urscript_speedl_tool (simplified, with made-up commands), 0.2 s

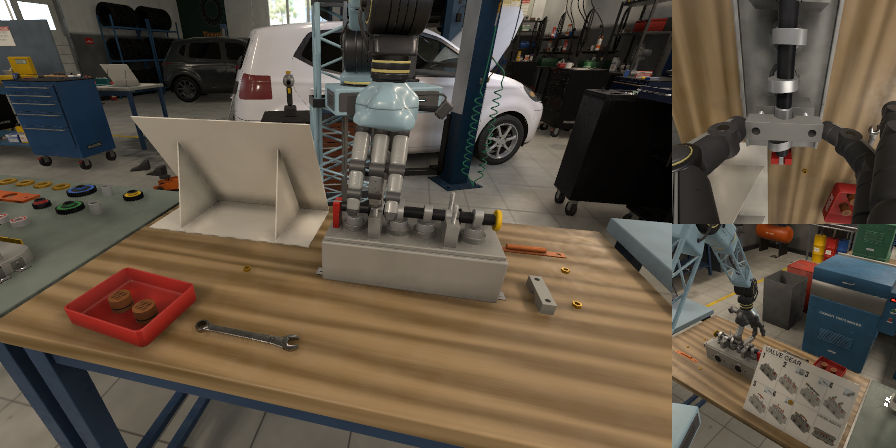R 79 216 558, -3 100 1, -23 0 -97, 75, tips 0 -50 176, 30 108 170, 0 48 178, -30 95 176. Base. Camera 394, 0 47 88, 100 0 0

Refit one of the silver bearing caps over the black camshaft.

speedl(in_tool([0.000, 0.000, 0.044, 0.00, 0.00, 0.00]), a=5)
rq_move(154)
set_thumb([0.000, 0.000, 0.000])
set_index([0.000, 0.000, 0.000])
set_middle([0.000, 0.000, 0.000])
set_ring([0.000, 0.000, 0.000])
set_base([0.000, 0.000, 0.00])
